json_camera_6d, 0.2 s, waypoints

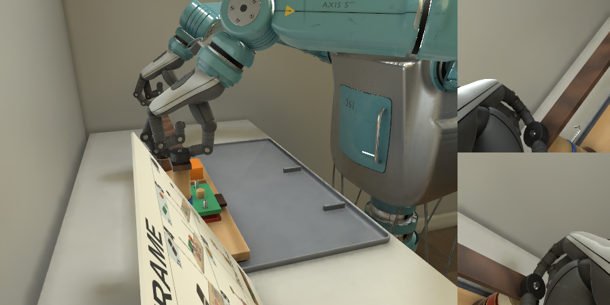R -169 -108 806, 1 93 37, -100 1 2, 13, tips 17 27 107, 18 66 108, 7 43 64. L -72 10 499, 1 93 36, 100 -3 5, 13, tips 17 -27 107, 18 -66 108, 6 -44 65. Base. Camera 384, -1 -93 -37
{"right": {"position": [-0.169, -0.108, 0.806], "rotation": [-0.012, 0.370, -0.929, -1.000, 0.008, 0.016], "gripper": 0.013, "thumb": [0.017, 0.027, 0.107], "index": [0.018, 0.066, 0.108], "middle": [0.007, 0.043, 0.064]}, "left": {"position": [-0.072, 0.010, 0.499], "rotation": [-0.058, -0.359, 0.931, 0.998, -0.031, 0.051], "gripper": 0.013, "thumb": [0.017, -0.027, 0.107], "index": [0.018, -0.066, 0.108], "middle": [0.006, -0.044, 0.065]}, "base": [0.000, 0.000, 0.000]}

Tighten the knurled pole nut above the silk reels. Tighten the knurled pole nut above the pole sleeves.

{"right": {"position": [-0.168, -0.108, 0.807], "rotation": [-0.652, 0.281, -0.704, -0.758, -0.237, 0.608], "gripper": 0.000, "thumb": [0.018, 0.032, 0.105], "index": [0.018, 0.060, 0.106], "middle": [0.007, 0.044, 0.063]}, "left": {"position": [-0.072, 0.010, 0.500], "rotation": [0.594, -0.296, 0.748, 0.805, 0.211, -0.555], "gripper": 0.000, "thumb": [0.018, -0.035, 0.104], "index": [0.019, -0.058, 0.104], "middle": [0.006, -0.045, 0.063]}, "base": [0.000, 0.000, 0.000]}
